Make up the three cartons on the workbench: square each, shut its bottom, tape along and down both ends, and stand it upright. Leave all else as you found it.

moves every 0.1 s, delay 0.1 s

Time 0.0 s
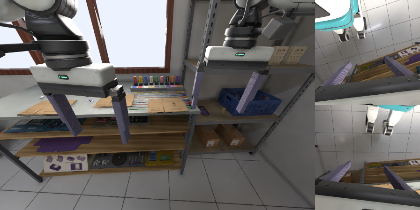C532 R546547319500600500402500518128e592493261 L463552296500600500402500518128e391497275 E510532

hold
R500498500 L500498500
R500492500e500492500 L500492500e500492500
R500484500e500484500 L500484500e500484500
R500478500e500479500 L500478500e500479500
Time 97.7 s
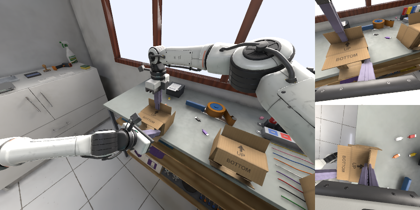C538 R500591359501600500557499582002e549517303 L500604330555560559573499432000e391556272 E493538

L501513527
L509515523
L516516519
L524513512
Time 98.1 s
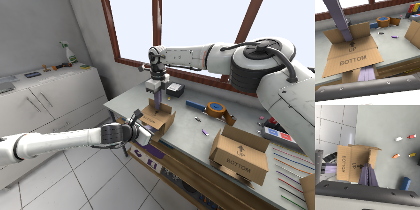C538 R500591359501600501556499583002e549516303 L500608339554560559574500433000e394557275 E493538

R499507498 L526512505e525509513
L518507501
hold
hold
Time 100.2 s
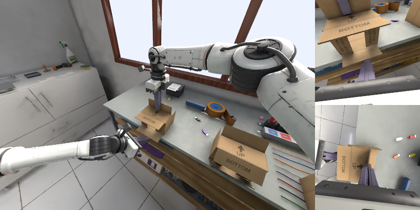C538 R500591359501600501556499583002e549516303 L488624333555564553570500428000e386559267 E493538

L501480502e498486503
L501479502e498487502
L503476506e501485505
L506474513
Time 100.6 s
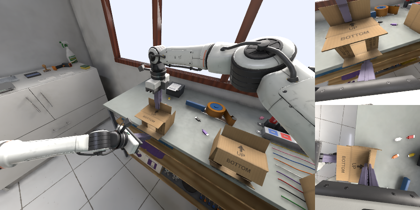C538 R500591360500600502556499583002e549516303 L489618334555565553570500428000e386554268 E493538

L510479520
L514482523
L510490516
hold
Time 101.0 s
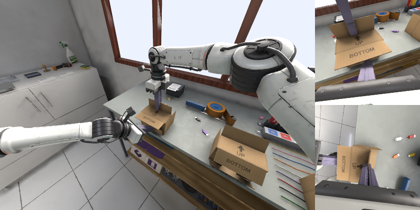C538 R500591360501600501556499583002e549516303 L493609341555565553570500428000e390549273 E493538

hold
hold
hold
L500498501
L492491489
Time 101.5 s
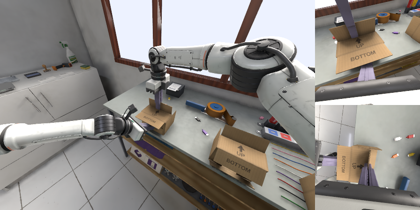C538 R501591360501600502556498583002e549516303 L493609341555565553570500428000e390548274 E493538

L483483475
L479478470
L481478472e477484477
L488476482
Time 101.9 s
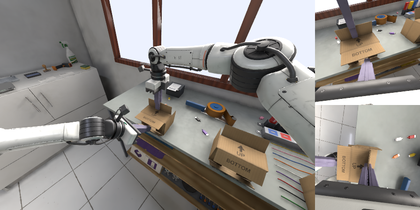C538 R500591359501600501556499583002e549516303 L488602333555564554570500428000e383546267 E493538

L495472493
L499471499
L500473501
L504484506
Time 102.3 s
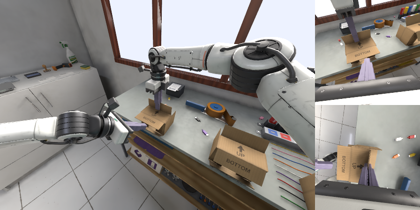C538 R500591359501600501556499583002e549517303 L484591328555564554570500428000e379538263 E493538

L509495512
L510501516e513496514
L509503515
L506509509
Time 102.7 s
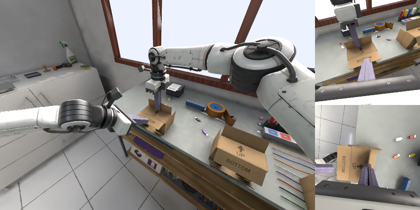C538 R500591359501600501556499583002e549516303 L487586332555564553570500428000e382535266 E493538

L502516503
L500519501
L500520501
L502522504
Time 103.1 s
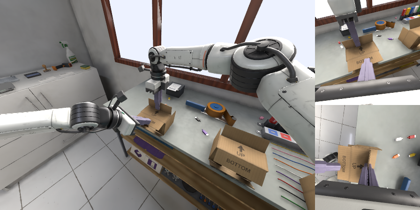C538 R500591359501600501556499583002e549516303 L489592335555564553570500428000e384538269 E493538

L505524509
L509522515e514507513
Re501500500 L511518517
L508511512
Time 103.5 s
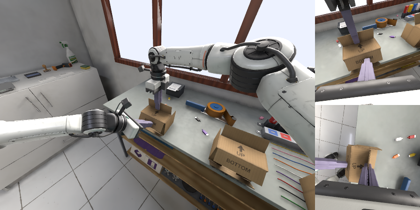C538 R500591360501600501556499583002e549516303 L491599339555563554570500428000e387543272 E493538

L504503507
hold
hold
hold
L499497501
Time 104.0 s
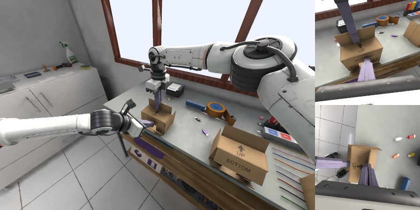C538 R500591360501600501556499583002e549516303 L493603341555565553570500428000e390544274 E493538

L490490491
L479483478
L473479472
L474481472
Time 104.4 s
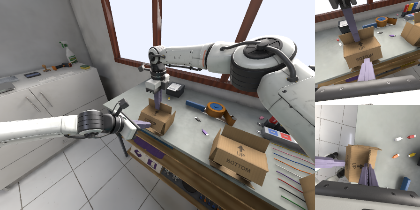C538 R500591359501600501556499583002e549516303 L487598335555564553570500428000e384542269 E493538

L485488483
L495496494
hold
hold
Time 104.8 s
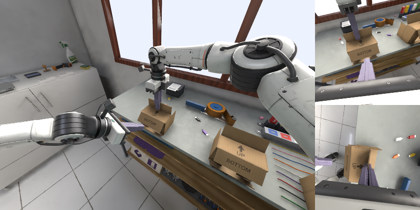C538 R500591359501600501556499583002e549516303 L482593328555564554570500428000e377539261 E493538

R500503499 L481493492495502507540
R500501500499500500510 L462486483490504514540
R501500501 L456482479489506516540
R502500502500500500528 L456483478488507516540e491475481
